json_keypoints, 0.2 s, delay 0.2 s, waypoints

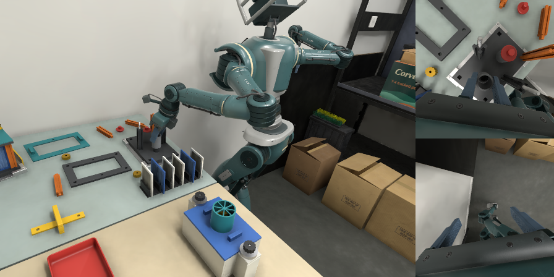R 101 -469 217, 0 0 -100, -98 -18 0, 110. L 168 485 82, 33 9 -94, 27 -96 0, 33. Base. Camera -510 1113 613, 50 -71 -49, -78 -62 11
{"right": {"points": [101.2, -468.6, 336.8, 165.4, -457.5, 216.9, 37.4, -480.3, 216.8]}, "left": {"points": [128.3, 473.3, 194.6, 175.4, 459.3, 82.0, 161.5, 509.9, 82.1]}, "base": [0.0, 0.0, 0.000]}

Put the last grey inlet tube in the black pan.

{"right": {"points": [101.3, -468.6, 336.7, 165.5, -457.6, 216.7, 37.5, -480.3, 216.6]}, "left": {"points": [129.3, 472.8, 188.0, 171.1, 475.0, 75.1, 165.8, 494.2, 75.2]}}
